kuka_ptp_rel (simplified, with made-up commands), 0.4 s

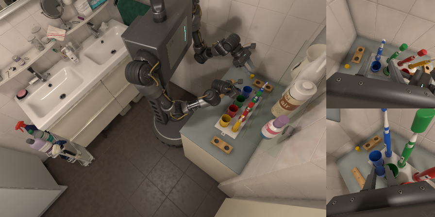R joints 16 -3 -34 104 -38 -68 32, 491 87 147, 50 52 -69, 72 -69 0, 25. L joints 11 4 -17 136 -1 -99 11, 506 171 264, 72 -11 -68, -15 -99 0, 46. Torso joints 883. Base. Camera 470 -590 1093, -34 34 -88, 87 47 -16

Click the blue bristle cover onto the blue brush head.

R: PTP_REL {A1 8.71, A2 -4.86, A3 -1.84, A4 -5.25, A5 6.47, A6 -6.23, A7 2.30}
R: GRIP(15.3)
L: PTP_REL {A1 -5.84, A2 1.66, A3 9.91, A4 -1.99, A5 10.48, A6 4.90, A7 -11.46}
